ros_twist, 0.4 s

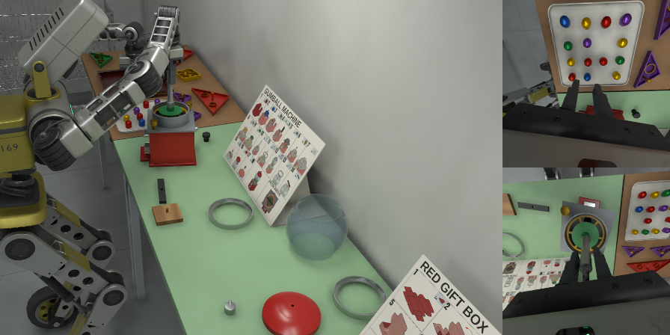R 439 94 293, -1 1 -100, -17 99 1, 26. L 379 363 157, 0 0 -100, 97 -26 0, 26. Base. Camera 29 -1518 1024, 34 77 -54, 92 -38 5

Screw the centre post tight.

right_twist: {linear: {x: 0.000, y: 0.000, z: 0.000}, angular: {x: 0.00, y: 0.00, z: 0.01}}
right_gripper: {position: 0.000}
left_twist: {linear: {x: 0.000, y: 0.000, z: 0.000}, angular: {x: 0.00, y: 0.00, z: 0.00}}
left_gripper: {position: 0.026}
cmd_vel: {linear: {x: 0.000, y: 0.000}, angular: {z: 0.000}}
